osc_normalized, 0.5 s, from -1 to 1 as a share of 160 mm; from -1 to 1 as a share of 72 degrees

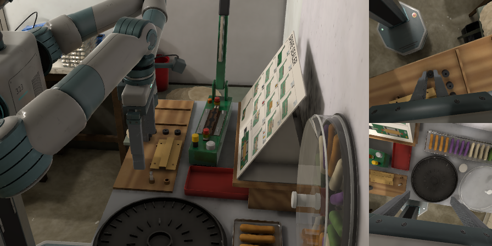R 495 -232 292, 0 0 -100, 0 -100 0, 128. L 402 201 25, 0 0 -100, 23 97 0, 20. Base. Camera 689 -1047 870, -10 84 -53, 99 10 -3

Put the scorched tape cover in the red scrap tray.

[0.000, 0.000, 0.000, 0.000, 0.000, 0.000, -1.00, 0.000, -0.001, 0.027, -0.001, -0.004, -0.015, 0.51, 0.000, 0.000, 0.000]
